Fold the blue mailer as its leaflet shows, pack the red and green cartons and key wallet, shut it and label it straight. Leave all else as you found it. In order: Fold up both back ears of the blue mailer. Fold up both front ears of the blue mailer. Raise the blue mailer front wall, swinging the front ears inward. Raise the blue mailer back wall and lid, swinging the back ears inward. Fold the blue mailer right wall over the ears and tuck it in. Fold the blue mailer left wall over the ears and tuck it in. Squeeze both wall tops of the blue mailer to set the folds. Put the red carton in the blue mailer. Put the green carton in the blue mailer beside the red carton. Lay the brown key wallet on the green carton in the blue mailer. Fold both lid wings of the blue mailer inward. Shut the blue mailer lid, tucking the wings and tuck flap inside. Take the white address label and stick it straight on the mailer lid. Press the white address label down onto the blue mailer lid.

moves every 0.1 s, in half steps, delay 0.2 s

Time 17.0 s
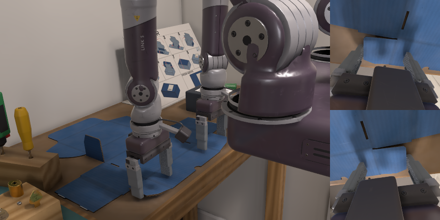C520 R529601477497600496562505578094e542476473 L489602427503600504562495578094e497476416

R486458482480500515500 L516458516520500485500
R489466488477502517475 L511466512523500483470
R493474493477502517500 L505476509523500481500
R495484493479500517475 L505486509521500483475
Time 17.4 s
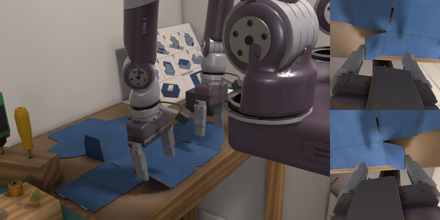C520 R527592473487598484561521577064e552470473 L492593430512598516561480577064e502470406

R488494484486500512500 L514494516514500490500
R481500473493500505490 L523500525507500495491
R475508464 L528508532
R473516460 L532516535
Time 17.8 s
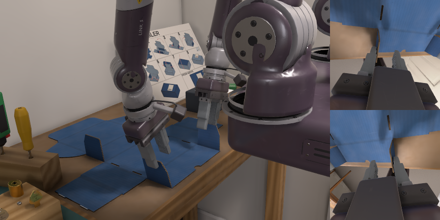C520 R524591470479594474559534574029e556472473 L495591434521594526559467574031e503472403

R475528462 L530526532
R478536471 L525536528
R487544480 L518546519
R494546487 L511546510
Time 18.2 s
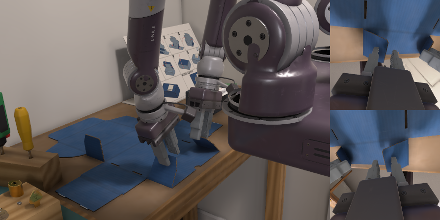C520 R518596462479594474559534574029e551477469 L501597441521594526559466574031e505477408

R499530494 L506528503
R502504498 L502504498
R507478507 L495478491
R514454516 L488454482
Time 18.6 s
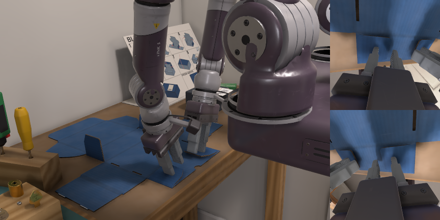C520 R517602461479594474559534574029e549483468 L502603443521594527559466574031e505483410

R521448525 L481448475
R528456532 L476456466
R535470541502500498500 L467470457498500502500
R534482549505500495500 L471484450493500505500
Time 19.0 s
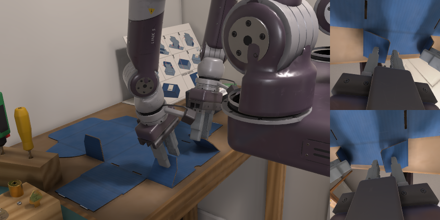C520 R521593466479594474558534574029e554474471 L498593438521594527559466574031e504475405

R494492556 L510498443
R452498554502498498500 L551506440
R442502539504490501500 L557508449498506502500
R449504519506478501500 L543508464499518504470
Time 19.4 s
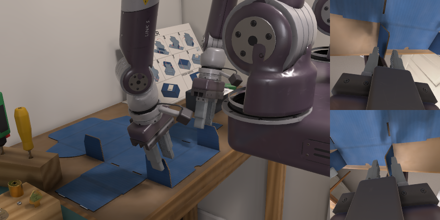C520 R519591477481595475559531575029e553473477 L499593426519595525559469574031e506472398

R457506504510460501500 L525506479499536508500
R464508495514444502540 L510504489499554510500
R465510487514438502540 L503502494498562512500
R466510483514438504540 L503502496498562514500
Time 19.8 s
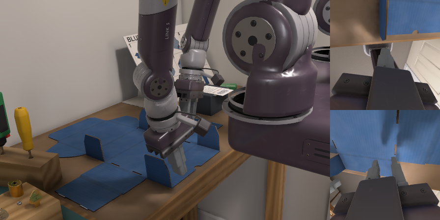C520 R510592479487597477535526590035e545476477 L505594421519596519578473557000e510472397

R468510484514436504514 L503502494498562514500
R468510484516436502500 L503502494498562514500
R466510483516438502500 L503504496498562514500
R466512483514438502500 L500504498498562514500
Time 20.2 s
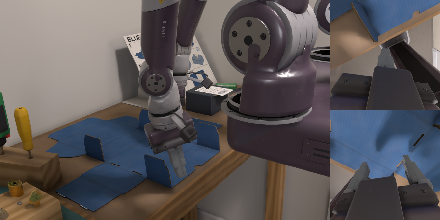C520 R502595476496599484488516598080e538480472 L505595420516598509597483515000e511472401

R466512483514436502500 L498502498498562514500
R466510483514436504500 L498502498498562514500
R468510486514438504500 L498502500500562514500
R473514488512442502500e492512485 L498504500500558512500e494496531
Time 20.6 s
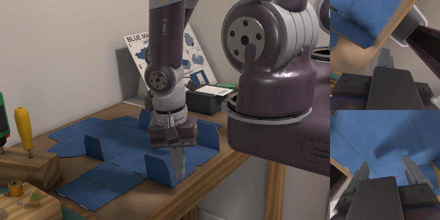C520 R494598472500600493443505582080e533484466 L505596420507600502595494468000e512471405

R481522491508462501500e482524485 L491508505499542510500e489498521
R487528494504486501500 L486514510499526506500
R495530495 L491510507499512504500
R500524498500500502500 L498502502500504502500
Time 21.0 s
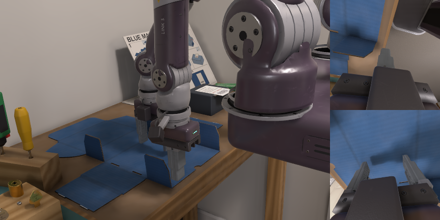C520 R489603470501600500422501562080e529490462 L503598421501600500579499439000e511472409

R504524499
R506524499
R506526499
hold
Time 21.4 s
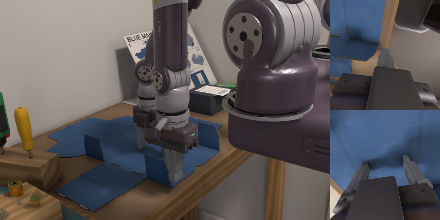C520 R488605470500600500421500562079e528493462 L503598421500600500578500438000e511473411

hold
hold
hold
L498496502
L496496501
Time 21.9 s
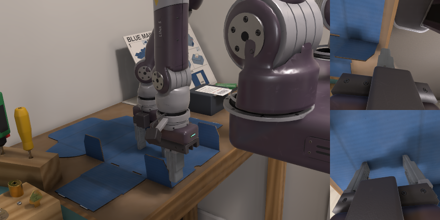C520 R488605470500600500421500562079e528493462 L503599421500600500578500438000e511473411

hold
L498500502
hold
L497500504
L486502512
L475502519500502500500
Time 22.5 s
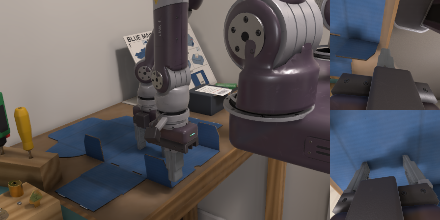C520 R488605470500600500421500562079e528493462 L502598421500600500578500438000e511473410

L480498515
L488492511
L482480516
L475470523
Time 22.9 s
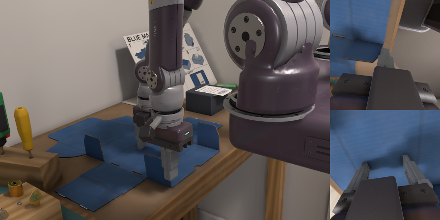C520 R488605470500600500421500562079e528493462 L500598423500600499578499437000e509473411

L468468528
L463470531
L459476535
L459482537
